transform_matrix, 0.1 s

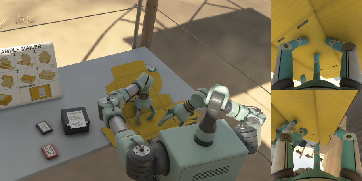R 437 -108 63, 19 57 -80, -95 32 0, 64, tips 0 -37 147, 39 23 148, -33 19 147. L 556 -37 18, -2 -8 -100, 98 18 -3, 56, tips 0 36 146, 31 -19 145, -31 -18 147. Base. Camera -678 631 1291, 71 -35 -62, -35 -93 12
right matrix: -0.253 -0.949 0.191 0.437 -0.760 0.317 0.567 -0.108 -0.598 -0.002 -0.801 0.063; gripper: 0.064; thumb: 0.000 -0.037 0.147; index: 0.039 0.023 0.148; middle: -0.033 0.019 0.147
left matrix: -0.185 0.983 -0.020 0.556 0.980 0.182 -0.081 -0.037 -0.076 -0.035 -0.997 0.018; gripper: 0.056; thumb: 0.000 0.036 0.146; index: 0.031 -0.019 0.145; middle: -0.031 -0.018 0.147
base: 0.000 0.000 0.000

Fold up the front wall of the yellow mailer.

right matrix: -0.444 -0.873 0.203 0.481 -0.663 0.472 0.581 -0.107 -0.603 0.123 -0.788 0.079; gripper: 0.049; index: 0.029 0.015 0.146
left matrix: -0.184 0.982 -0.031 0.554 0.979 0.181 -0.097 -0.036 -0.090 -0.048 -0.995 0.002; gripper: 0.057; thumb: 0.000 0.036 0.147; index: 0.032 -0.018 0.149
